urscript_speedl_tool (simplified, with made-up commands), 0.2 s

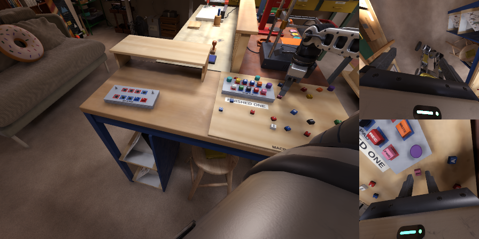R 425 393 506, 1 100 0, 55 0 83, 31. L -422 124 -64, 0 100 0, 62 0 78, 110. Base. Head -34 49. Camera 440, 0 75 66, 100 0 0

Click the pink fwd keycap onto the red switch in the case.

right: speedl(in_tool([0.000, -0.006, 0.025, 0.01, 0.02, 0.00]), a=5)
right: rq_move(182)
left: speedl(in_tool([0.000, 0.000, 0.000, 0.00, 0.00, 0.00]), a=5)
left: rq_move(0)
set_base([0.000, 0.000, 0.00])
set_head([0.00, 0.00])
